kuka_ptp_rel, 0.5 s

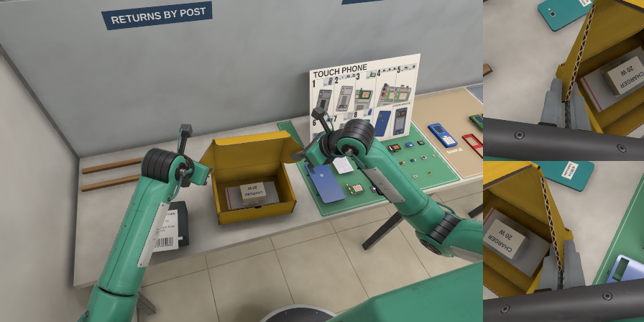R joints 27 13 -35 115 -155 90 11, 578 -34 974, 48 36 -80, 57 -82 -2, 3. L joints 24 42 -22 112 -122 76 -8, 597 247 973, 43 -42 -80, -67 -74 3, 5. Torso joints 720. Base. Camera 133 290 1642, 56 -19 -81, -27 -96 4

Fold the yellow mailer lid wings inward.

R: PTP_REL {A1 3.31, A2 3.31, A3 -5.98, A4 0.59, A5 -0.25, A6 -1.19, A7 9.11}
R: GRIP(30.4)
L: PTP_REL {A1 -0.67, A2 -0.22, A3 -0.27, A4 1.91, A5 -3.10, A6 0.14, A7 4.46}
L: GRIP(30.3)
